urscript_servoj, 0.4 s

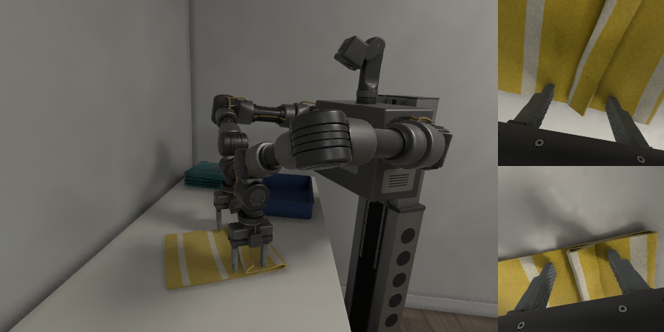R joints 97 10 -112 103 -68 2 91, 477 -83 24, 0 0 -100, -100 -1 0, 70. L joints 99 19 -116 106 -66 2 -94, 488 151 24, 0 0 -100, -100 -1 0, 70. Torso joints 675. Base. Camera 724 817 503, -31 -91 -27, -95 31 3
servoj([1.6943, 0.1801, -1.9571, 1.7959, -1.1903, 0.0419, 1.5919]) # right
rq_move(92) # right
servoj([1.7268, 0.3362, -2.0190, 1.8550, -1.1513, 0.0335, -1.6412]) # left
rq_move(93) # left
set_torso([0.675])
set_base([0.000, 0.000, 0.0000])

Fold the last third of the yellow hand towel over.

servoj([1.6935, 0.1761, -1.9599, 1.7608, -1.1883, 0.0533, 1.5634]) # right
servoj([1.7259, 0.3313, -2.0209, 1.8245, -1.1495, 0.0445, -1.6640]) # left
set_base([0.000, 0.000, -0.0001])
